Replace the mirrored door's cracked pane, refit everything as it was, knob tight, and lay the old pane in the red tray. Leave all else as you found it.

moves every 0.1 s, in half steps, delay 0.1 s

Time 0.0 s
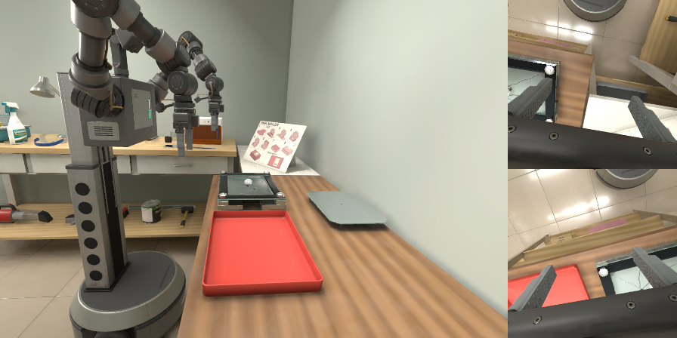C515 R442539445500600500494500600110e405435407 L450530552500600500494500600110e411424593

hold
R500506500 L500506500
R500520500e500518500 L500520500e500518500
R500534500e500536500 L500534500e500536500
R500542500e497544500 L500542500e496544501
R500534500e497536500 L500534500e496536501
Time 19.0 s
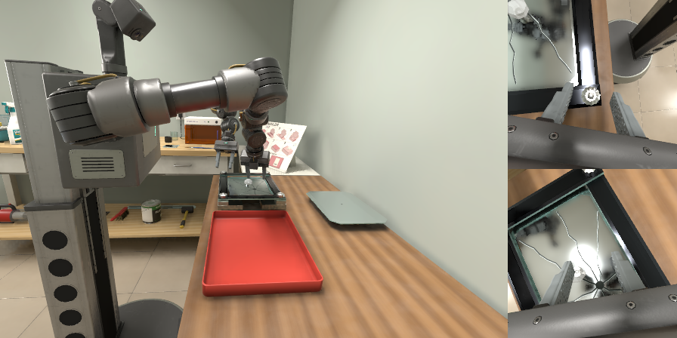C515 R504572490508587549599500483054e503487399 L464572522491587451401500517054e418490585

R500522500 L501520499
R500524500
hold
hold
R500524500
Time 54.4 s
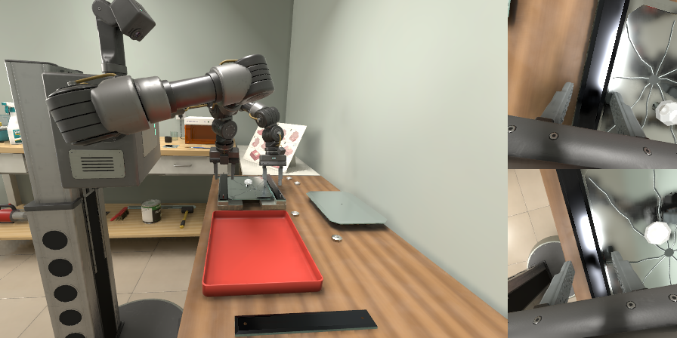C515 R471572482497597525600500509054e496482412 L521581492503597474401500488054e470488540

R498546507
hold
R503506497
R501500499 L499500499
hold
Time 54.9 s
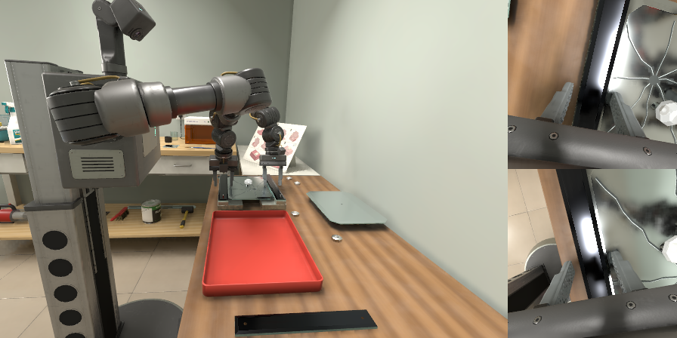C515 R469581486497597526599500512054e495490417 L521581491503597474401500488054e470488540

hold
hold
hold
R500498500
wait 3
R499500499500500500460 L500500500500500500460
R499500499500500500460 L500500500500500500460
R500500500500500500460 L500500500500500500460
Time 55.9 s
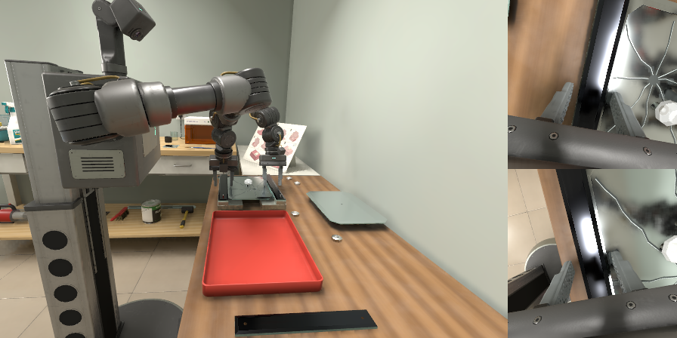C515 R469581486497597526599500512054e496489417 L521581491503597474401500488052e470488540

L500500500500500500460
R500500500500500500461 L500500500500500500464
hold
R500496500 L500498500
R500486500 L500486500
R500470500 L501472499
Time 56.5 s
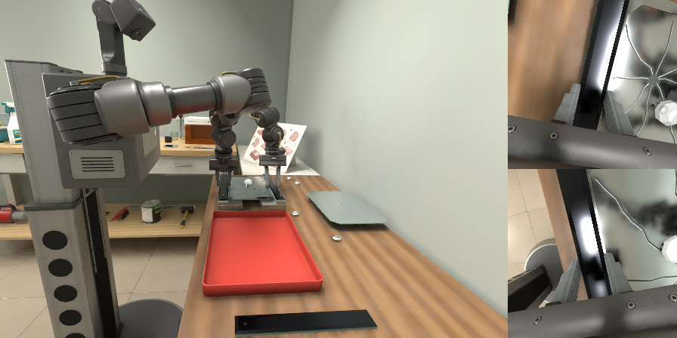C515 R469581486497597526599500512035e495489417 L521581491503597474401500488035e470488540

R499458499 L501456499
R503450492 L506448500
R524448470 L527446503
R546450444 L553454508
R570462417 L582480509500502500500
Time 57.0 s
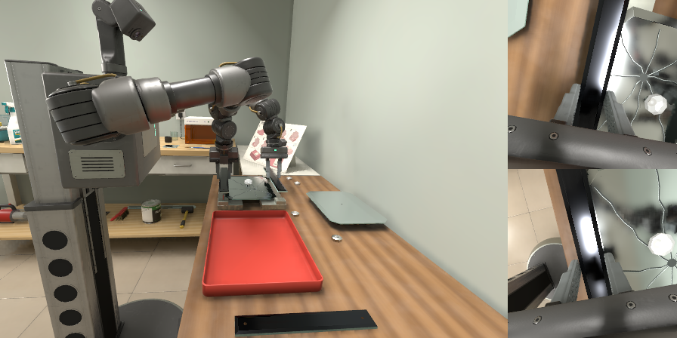C515 R470571484497597526599500512035e496483413 L523572492503597474401500488035e469483539

R582476400e538476387 L594510511
R587488394 L579552509501502499500
R587494394 L555578510501502499500
R584498396 L525582507
R585498395 L510570505
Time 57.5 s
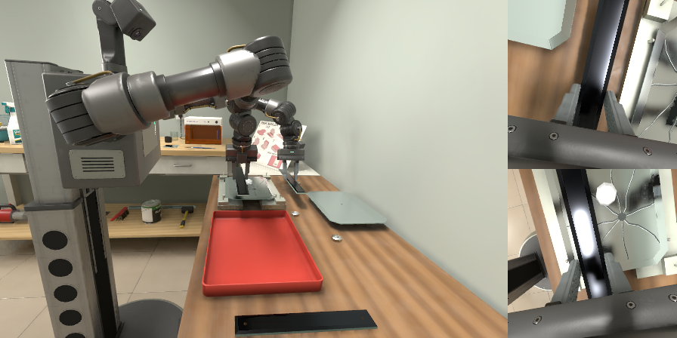C515 R490565461497596526599500512035e504478386 L541577494502597474401499490035e478490523

R586498392500502500500 L501556501
R584498393e498498394 L499540499
R587500394 L499522499
R588498395499502499500
R584498396
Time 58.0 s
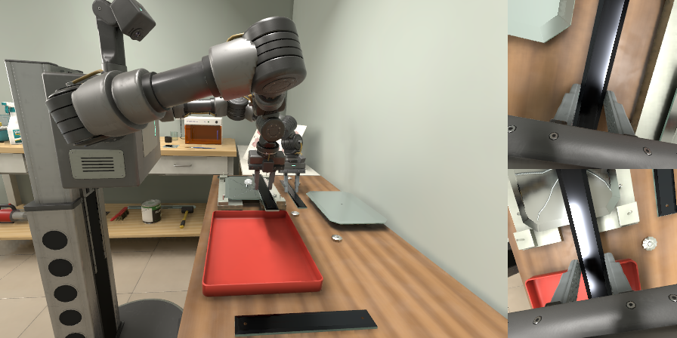C515 R511565435496596526599501511035e505479358 L543589494502597474401500490035e480499520

R588500395
R585502395
R588506395500502500500
R585514398
R582530400e494516470
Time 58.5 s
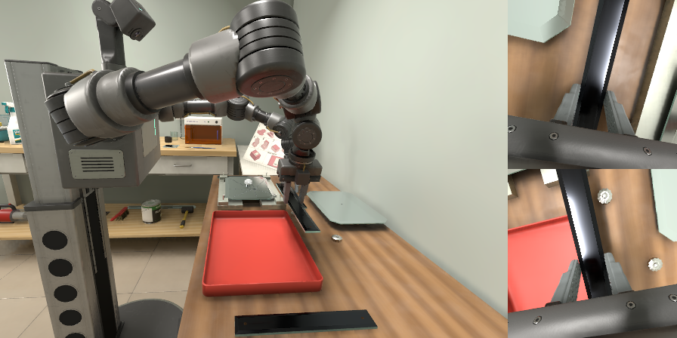C515 R532566409497596526599500510035e502481340 L543589494503597474401500490035e480500521

R575554410e501528483
R563572424
R541580449
R522574474
R507560493
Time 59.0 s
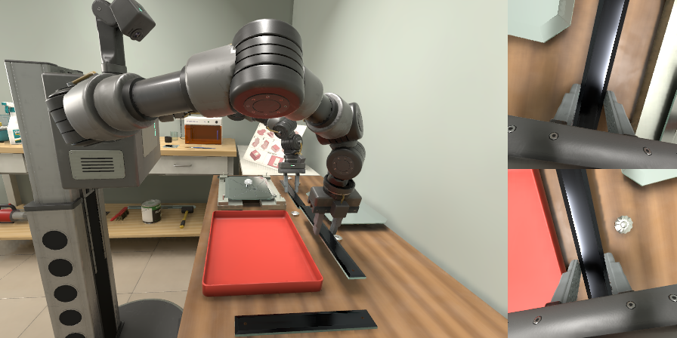C515 R548579388497596526599501510035e502489336 L543589494503597474401500490035e480500521

R500544500
R499524501
hold
hold
R499500501 L500498500
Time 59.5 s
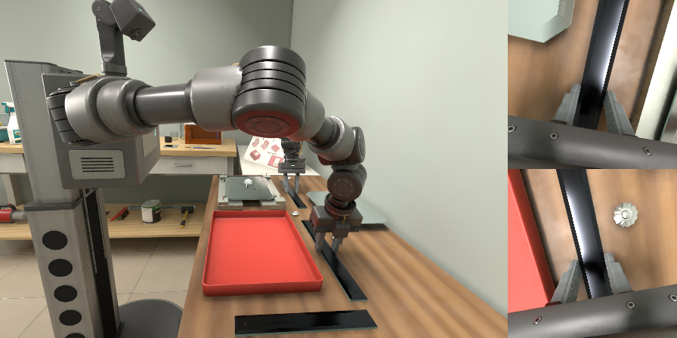C515 R549589387497597526600500510035e504495336 L543589494503597474401500490035e480500520

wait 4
R499502501500502500519 L500500500500500500519
hold
R500502500500500500500
hold
hold
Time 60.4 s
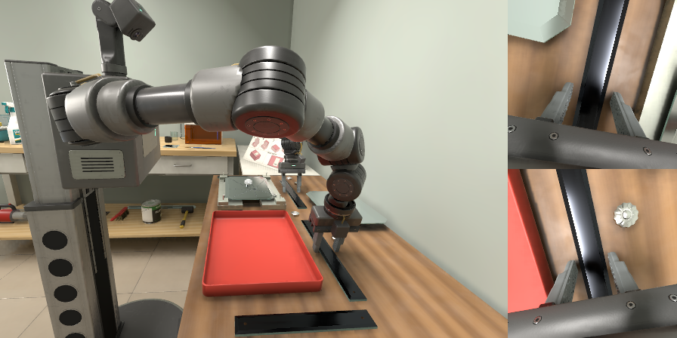C515 R549589387497597526600500509051e504495336 L543589494502597474401500490054e480500520

hold
R500494500 L500494500
R500486500 L499482501
R501466501503510500500 L499462501
R501438501507532499500 L499442501
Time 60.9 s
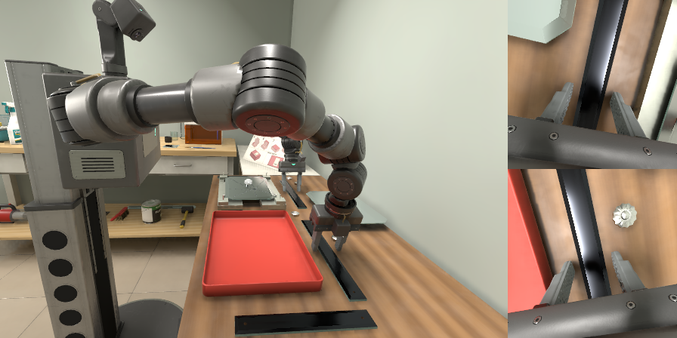C515 R549588387497597526600500509054e503494336 L543587494502597474401500490054e480499520

R503414503513554499500 L478426496503506500500
R503404503517572498500 L434418490510516502500
R504402502520584495500 L387426484518528499500
R504406499519588491500 L356450482524534500500
R504410499517588489500 L344474480527538500500
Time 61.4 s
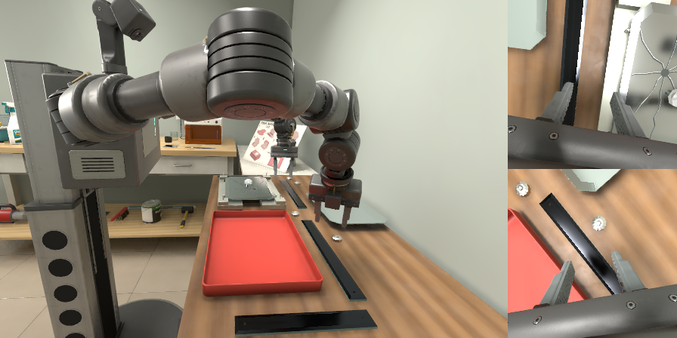C515 R550567387517592534590500457054e496489323 L528570492500598482400501502054e474482528

R504412499518588487500e472468469 L347488480526536498500
R500414494513586485500e481454491 L369494484520530498500
R491410490511582485500 L400498488513518499500
R478424490508570485500 L438500492506510500500
R467454487505552487500 L472500496
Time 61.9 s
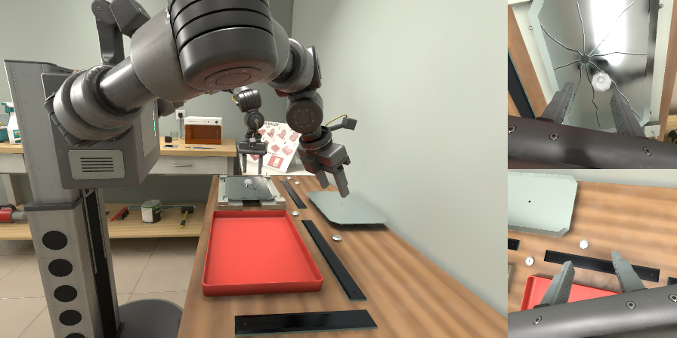C515 R550547386546585523545500411054e490480316 L499567489500600499403501525054e466469535

R468486489502530493500 L492500500
R482500492501514499500
L500502500501500501500
L500502500
R499500501
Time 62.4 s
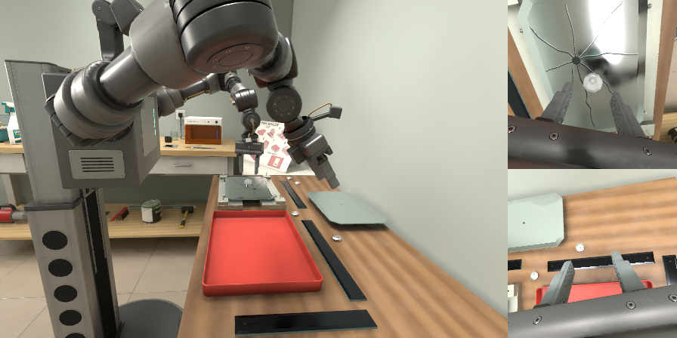C515 R545541384556582512521501402054e489475318 L495568489500600500404500527054e466468535

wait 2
R497500500
hold
R499500501
R499500501
hold
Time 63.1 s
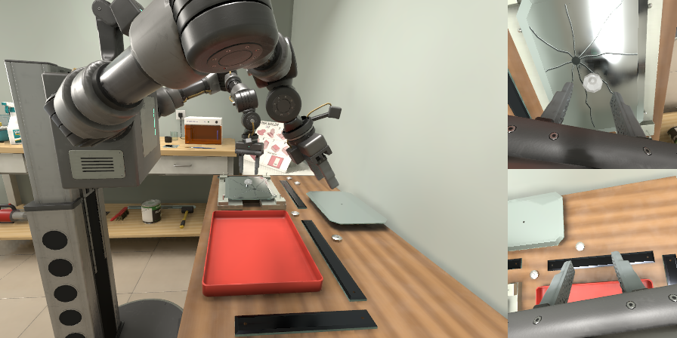C515 R544541384556582512521500402054e489475318 L495568489500600500404500527054e466468534

hold
R500500500 L500516500
L499532501
L500542503
L501540501
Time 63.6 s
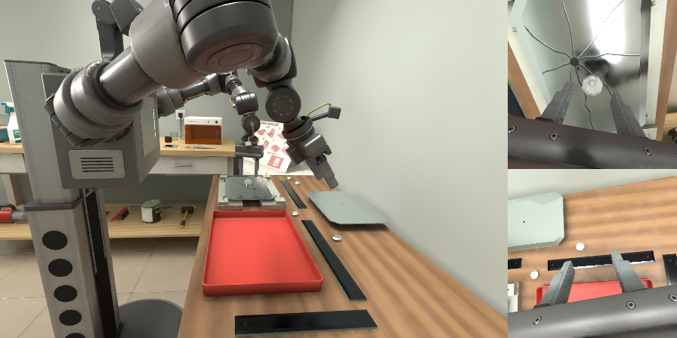C515 R544541384556582512521500402054e489475318 L495572489500600500404500527054e467470534

L500536500
L499530499
L500518500
L500508500
hold
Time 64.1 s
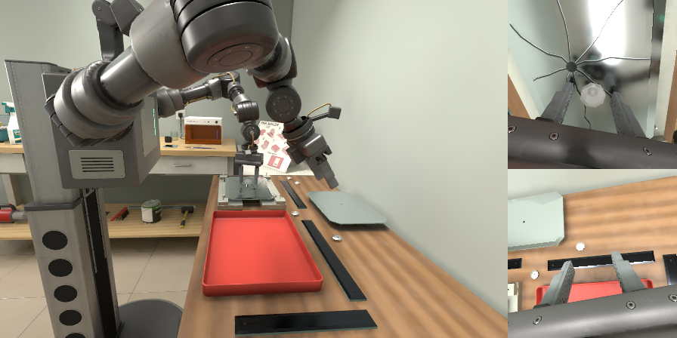C515 R544541384556582512521500402054e489475318 L495579489500600500404500527054e470476534

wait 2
L500498500500500500460
L500500500500500500460
L500500500500500500460
L499500501500500500460
L499500501500500500464
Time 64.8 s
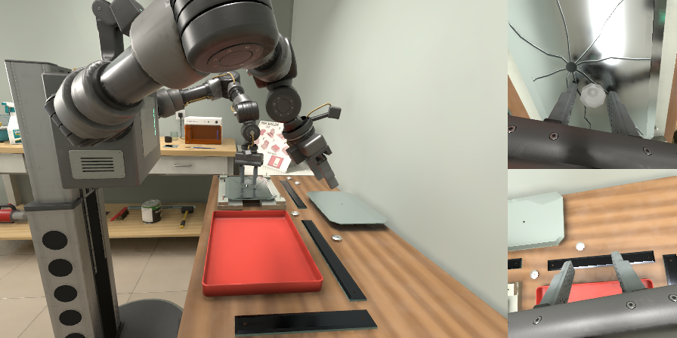C515 R544541384556582512521500402054e489475318 L495579489500600500404500527036e470476534

hold
L500498500500476500500
L500498500500432500500e500504503
L500498500500396500500
L500498500500384500500
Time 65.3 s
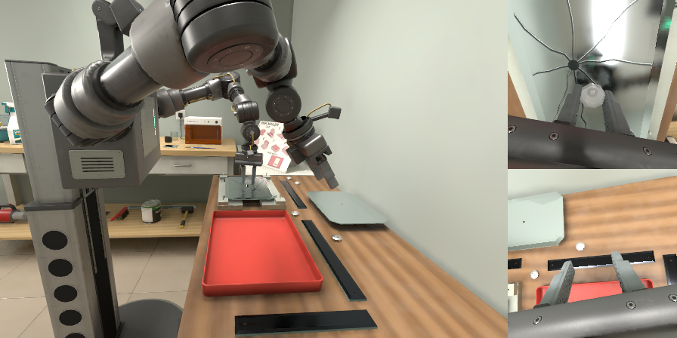C515 R544541384556582512521500402054e489475318 L495579489500600500400500508030e470477535

L500498500500380500500
L501498501500382500500e501514507
L501498501500380500500
L501498501500380500500
L501498501500380500500
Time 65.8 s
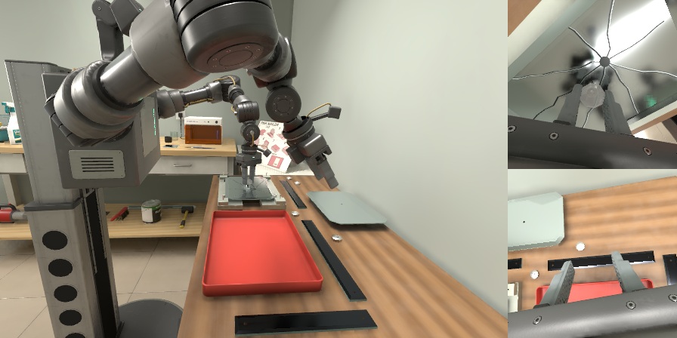C515 R544541384556582512521500402054e489475318 L495579489500600500439500421030e470481537

L501498501500380500500e501512504
L501498501500380500500
L501498501500380500500
L501498501500380500500
L501498501499380501500e500508503
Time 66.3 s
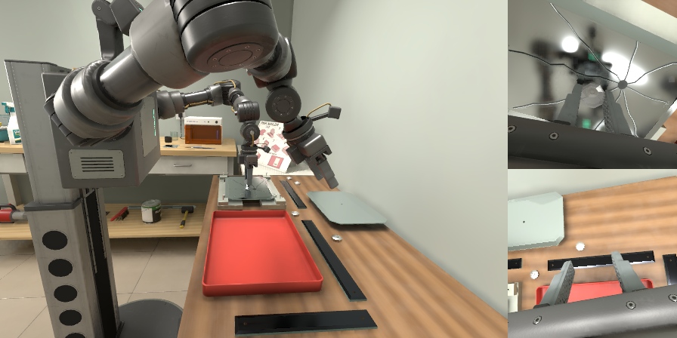C515 R544541384556582512521500402054e489475318 L495579489500600500535500406030e470485539

L501498501499380501500e499490496
L501498501499380501500
L501498501499378501500e499500501
L501498501499378501500
L501498501499380501500e499492499
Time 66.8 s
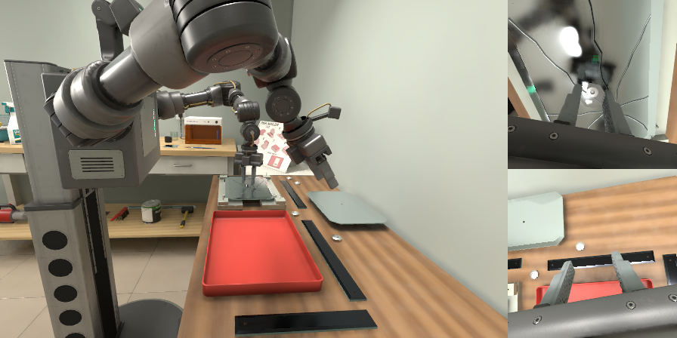C515 R544541384556582512521501402054e489475318 L495579489500600500596500471030e470486539

L501498501499380501500
L501498501499380501500e499498501
L501498501499380501500
L501498501499382501500e497490500
L501498501499380501500
